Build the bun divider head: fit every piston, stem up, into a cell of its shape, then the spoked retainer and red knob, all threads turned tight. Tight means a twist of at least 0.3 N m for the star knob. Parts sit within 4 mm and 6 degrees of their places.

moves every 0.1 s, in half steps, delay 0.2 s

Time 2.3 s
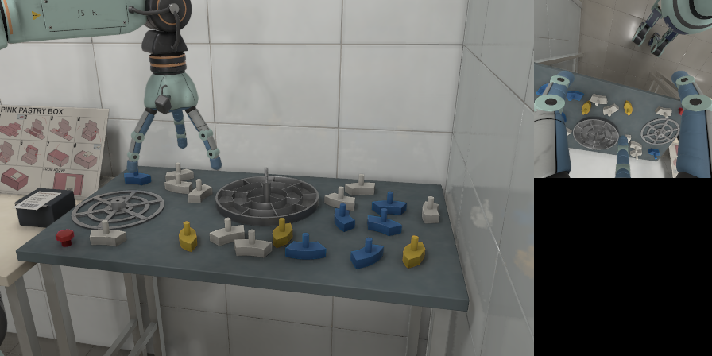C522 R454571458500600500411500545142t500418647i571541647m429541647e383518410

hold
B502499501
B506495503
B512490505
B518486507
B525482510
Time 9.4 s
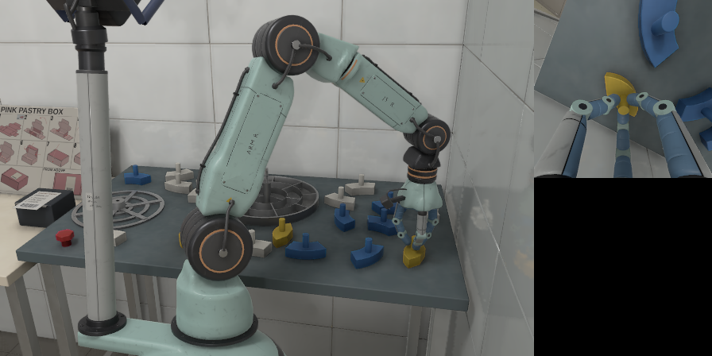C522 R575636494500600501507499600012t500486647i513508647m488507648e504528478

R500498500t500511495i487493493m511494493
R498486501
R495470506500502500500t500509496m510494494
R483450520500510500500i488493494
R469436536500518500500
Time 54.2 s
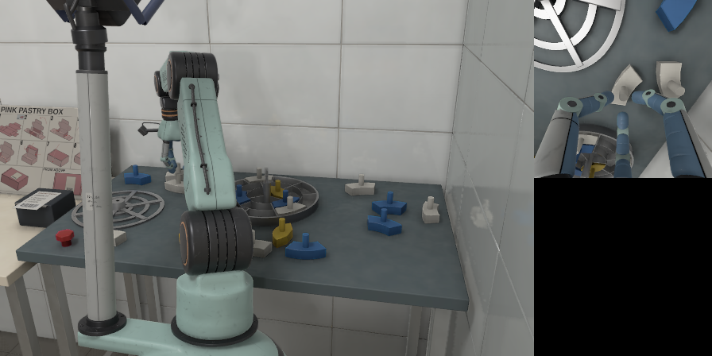C522 R424628597499600500545500589031t500477646i520512647m479512646e454547518

hold
R500516500t500504500i496497500m504498500
R500532500
R500536500t500504500i495497500m504498500
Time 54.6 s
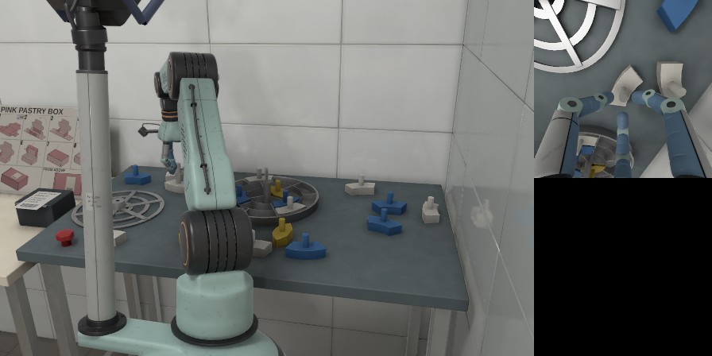C522 R424629597499600500545500589029t500477646i519511647m480511646e454547518

R500530500t500504500i495497500m504498500
R500516500t500504500i495498500m504498500
Rt500504500i495497500m504498500
Rt500504500i495497500m504498500
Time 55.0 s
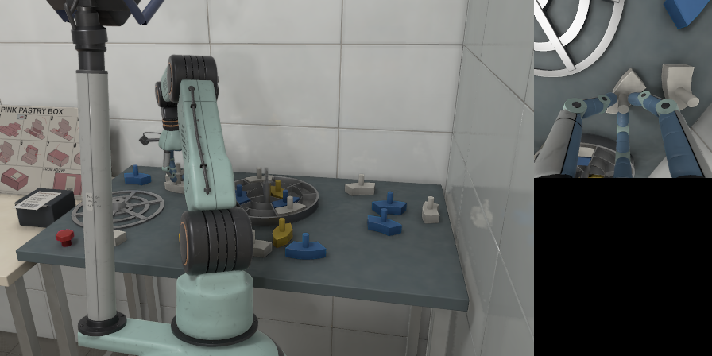C522 R424635597500600500545500589017t500483646i514508647m485509646e454549520

Rt500504500i495497499m504498500
Rt500501500i498499499m501499500
Rt500505497i492495495m507496496
R500500500t500510495i486492491m513492492
R500488500t500512493i483490489m516491489
R503472497m516491490
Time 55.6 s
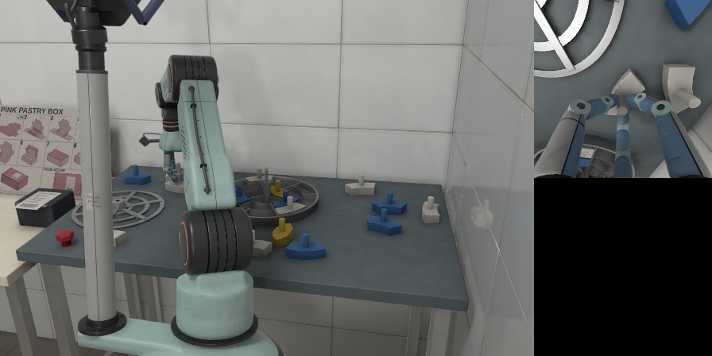C522 R424635597500600500545500589010t500486646i510506647m488507646e454549520

R511448488500502500500t500509495i486493492m513493492
R522428477500506500500t500507497i489494494m510494495
R543430460500512500500t500509496i487493492m512493493
R558442443500516500500t500510495i485493491m514493492
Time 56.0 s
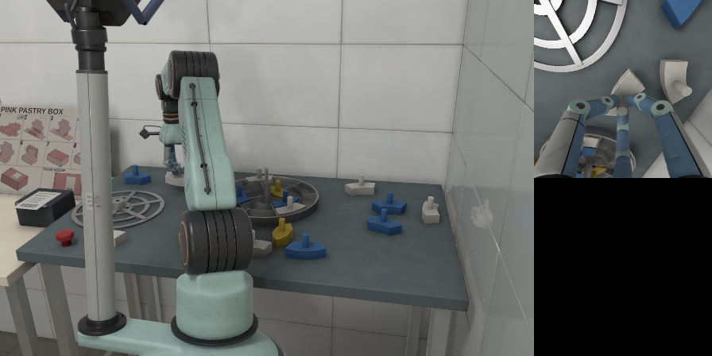C522 R426625595499600500547500588010t500486646i510505646m488507646e456544515

R568462434500518500500t500512494i484492490m515492491
R573474429498518501500
R574484426498518501500
R574490426498518499500
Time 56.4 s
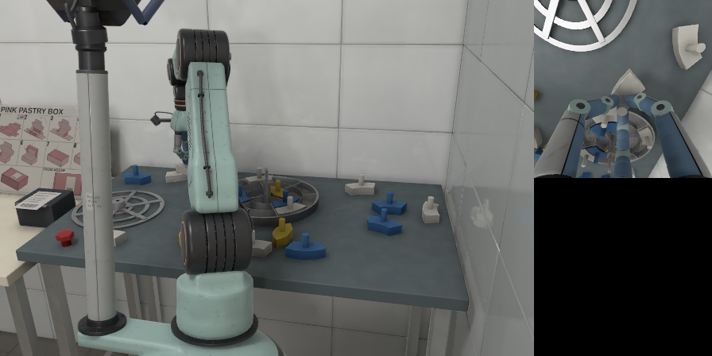C522 R440616581499600501558500582009t500487646i510505646m488507646e465532501

R574492426498518499500
R576496426499520498500
R574508426500518500500
R570522432498516501500
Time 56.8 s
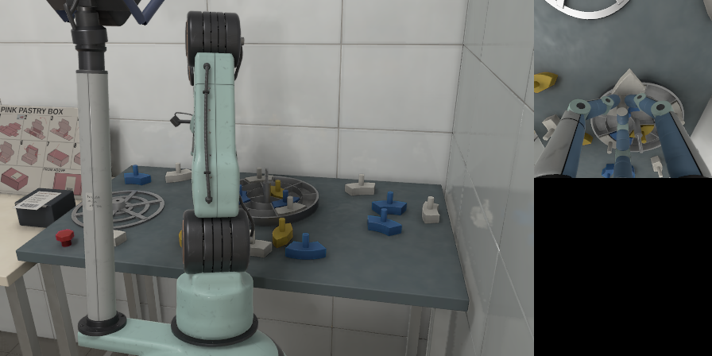C522 R456615565499600501569500573009t500487646i510505646m488507646e472523485

R554538449498512499500
R532548468499508498500
R516544483
R507530494
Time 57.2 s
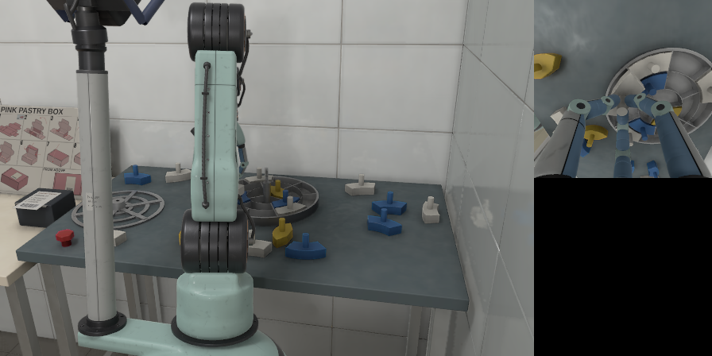C522 R468623554499600501575500566009t500487646i510505646m488507646e474521477

R502518499
R500510500t500507497i489494494m511494494
R500504500
Rt500509496i488493493m512493493
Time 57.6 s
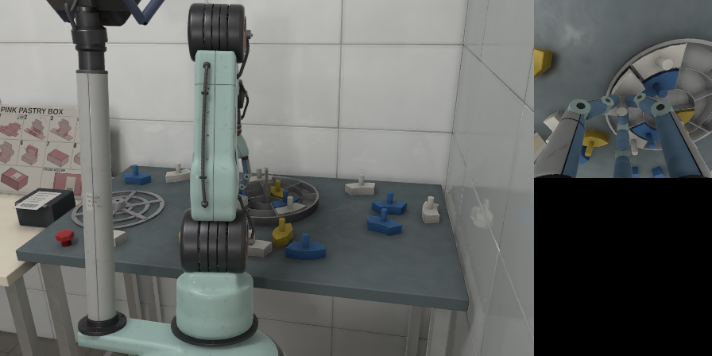C522 R469627553499600500576500566009t500486646i510505646m488507646e474521478

Rt500511495i486493492m514492492
R498500501t500512494i484492491m515491491
Ri484492490
R500500500
hold
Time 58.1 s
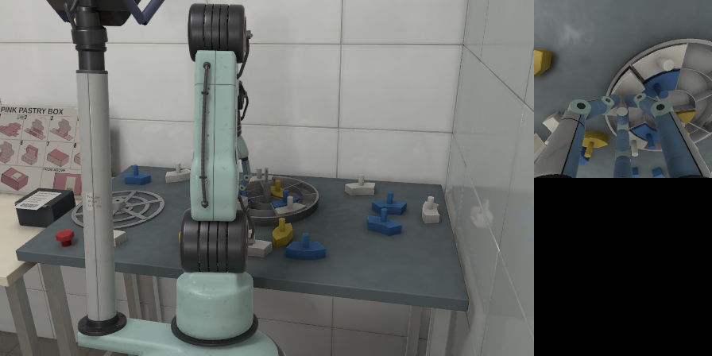C522 R469628553499600500575500566009t500487646i510505646m488507646e474521478

R501504502
R499508502500502500500
R499512502
R500516500
R500520500
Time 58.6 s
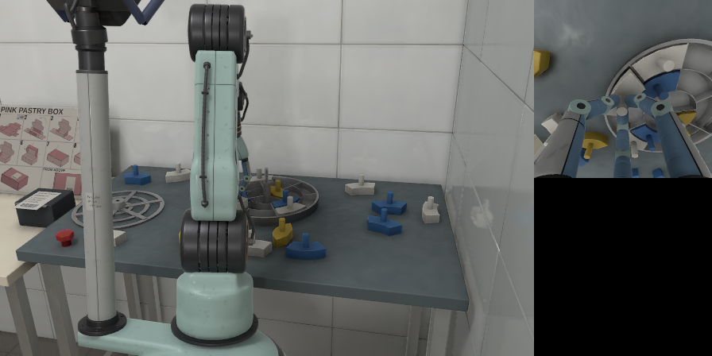C522 R469629553499600500576500565009t500487646i510505646m488506646e474522479

R500520500
R500518500
R499514498
R500508500
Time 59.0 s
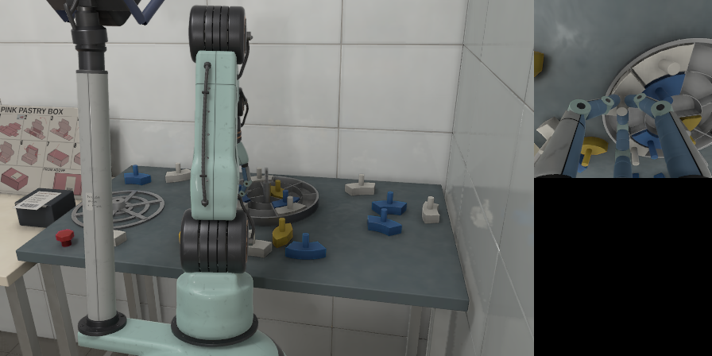C522 R469633553499600500576500565009t500487646i510505646m488506646e474522482

hold
hold
hold
R500502500t500506497i492496496m508496496
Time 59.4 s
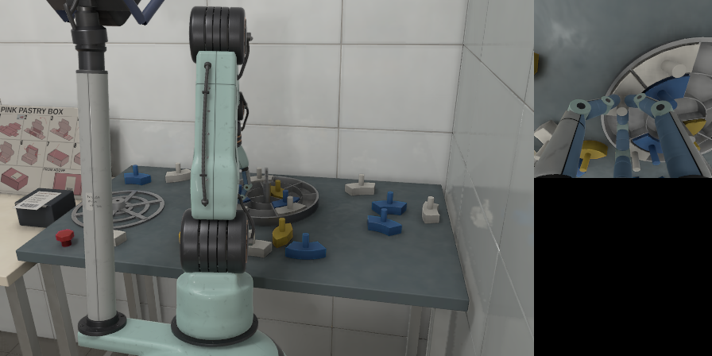C522 R469635553499600501576500565011t500486646i510506647m488507646e474523482

Rt500499500i499500500m501500500
Rt500498500i502501500m498501500
R500498500t500496500i503502500m496502500
R499488498t500491500i510506500m492504500
R496474495500502500500m493504500
R486456481500508500500t500495500m496503500
R477444465500516500500i502502500
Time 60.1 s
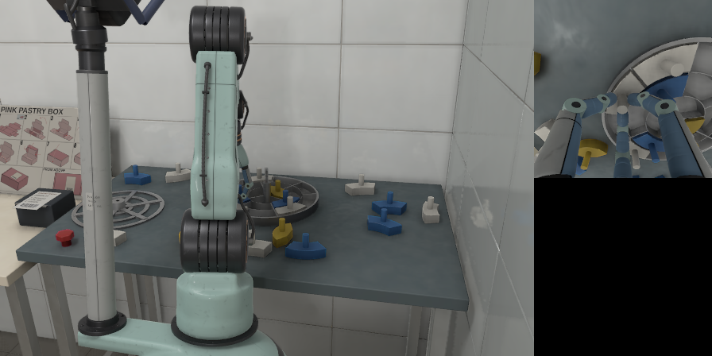C522 R468632553499600500576500565027t500478646i518510647m481510646e474522480

R462450442500524500500
R451466427498530501500
R445482418498534501500
R444494416498536501500
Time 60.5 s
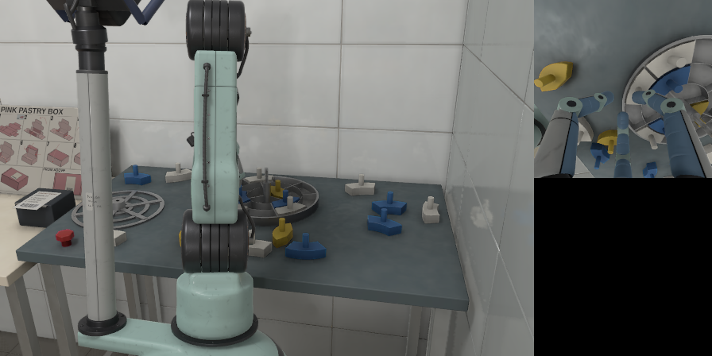C522 R461622541499600501586500551031t500476646i520512647m480512646e475519466

R444504414498536501500
R446512416498534501500
R452520429501526502500
R463526446501518502500
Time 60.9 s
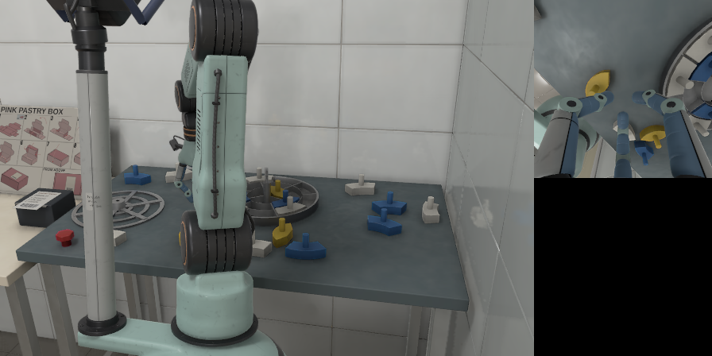C522 R449622523500600500596500527031t500476646i520512647m480512646e480518454

R478524469498510501500
R489522484
R496514495
R500508500
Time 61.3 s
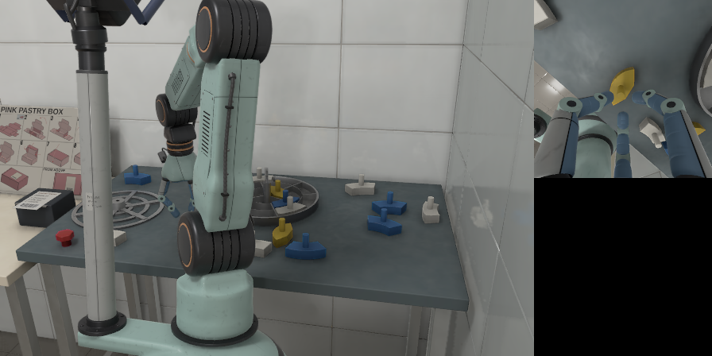C522 R444627515500600501598500518031t500476646i520512647m480512646e482518453

hold
hold
hold
R500516500t500504500i496497500m504498500
R500532500
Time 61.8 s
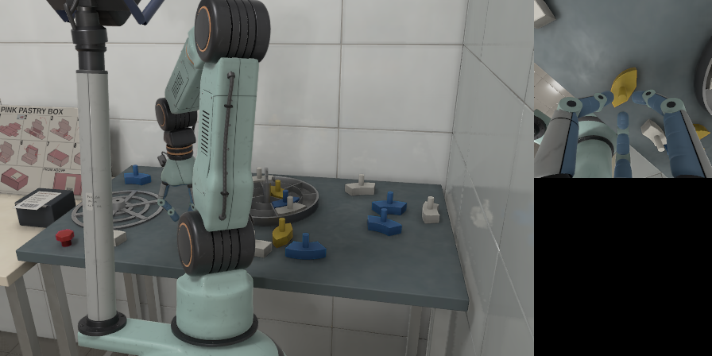C522 R444628515500600500598500519031t500476646i520512647m480512646e482518454

R500536500t500504500i496497500m504498500
R500530500t500504500i495497499m504498500
R500516500t500504500i495497499m504498500
R500506500t500504500i496497500m504497500
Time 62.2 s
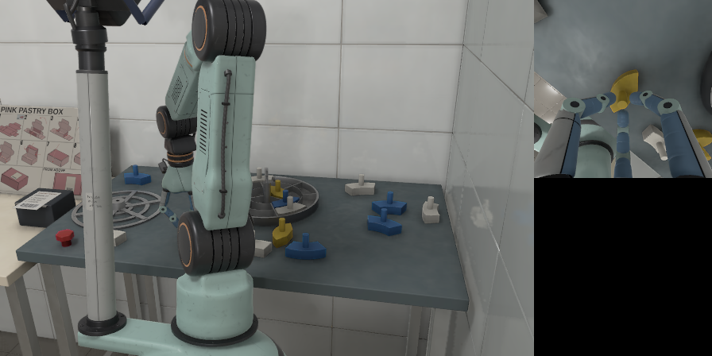C522 R444635515500600500598500519022t500481646i516509647m484510646e480518458

Rt500504500i496498500m504497500
Rt500504500i496498500m504497500
Rt500501500i499499499m501499499
Rt500505498i493496496m507496496
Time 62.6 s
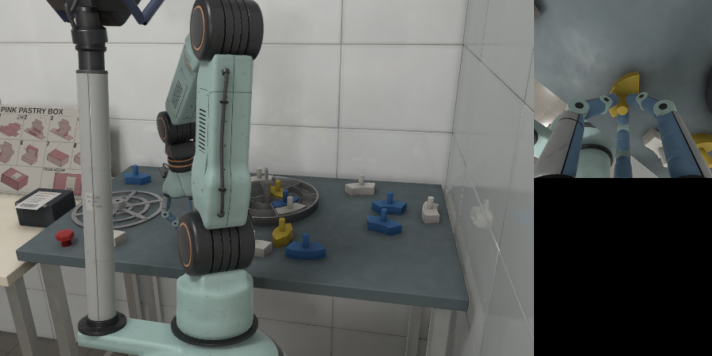C522 R444636515500600500598500519012t500485647i512507647m488507647e479518459

R500498500t500509495i487492492m513492492
R500488500t500512493i484491490m516491490
R503474503
R515456514500492500500
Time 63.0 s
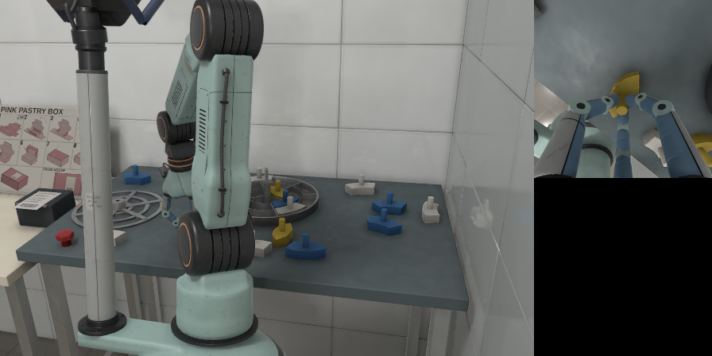C522 R444635516500600500598500519010t500486646i510506646m489506646e480518458

R524442526500484500500
R533446536500474500500
R540460543500468500500
R544472545500464500500
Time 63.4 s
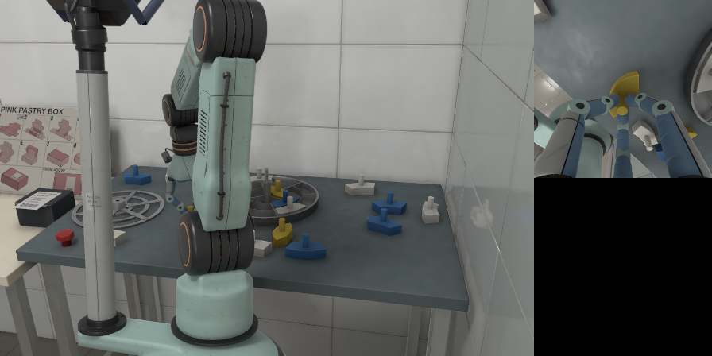C522 R449624520499600500596501530009t500486646i510506646m489506646e481518453

R545480547499464498500
R546484549499464498500
R546488549500464500500
R548490551502464499500
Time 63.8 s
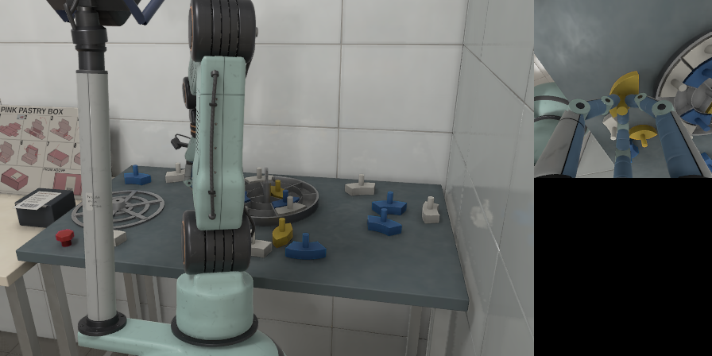C522 R458619531499600500584501554009t500486646i510506646m489506646e477518456

R548492549501464498500
R548492549501464498500
R548492549500464500500
R546490549500464500500
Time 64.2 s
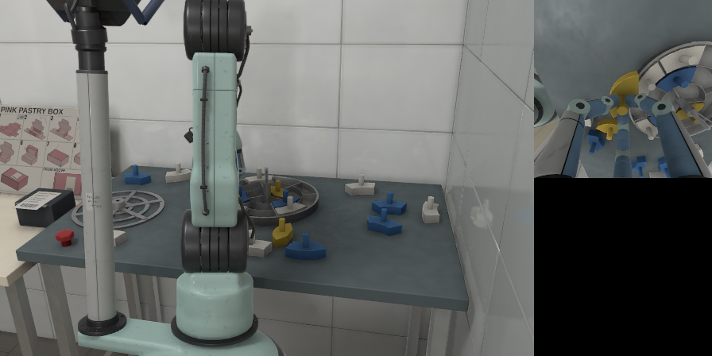C522 R468617541499600500567500574009t500486646i510506646m489506646e474518463

R546492549501464498500
R548494551501462498500
R548500549500464500500
R545510547500464500500
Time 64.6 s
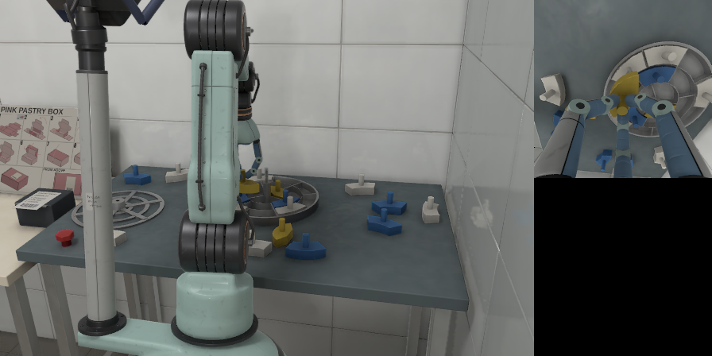C522 R479615552499600500544500590009t500486646i510506646m489506646e474520473

R543520546502466499500
R536536537502476499500
R529548527502484499500
R515542514
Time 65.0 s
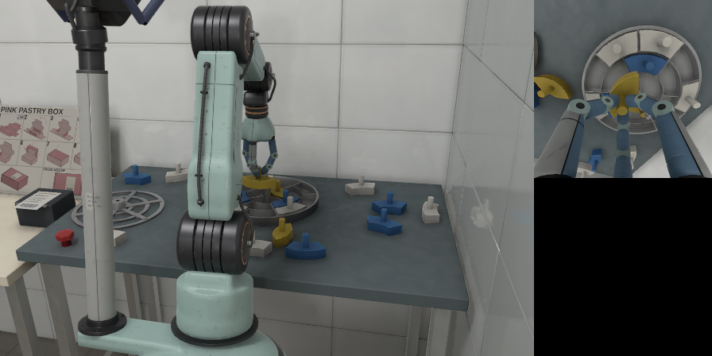C522 R488620562499600500522500598009t500486646i510506646m489506646e476523484

R504528505
R501514502
R500510500
hold
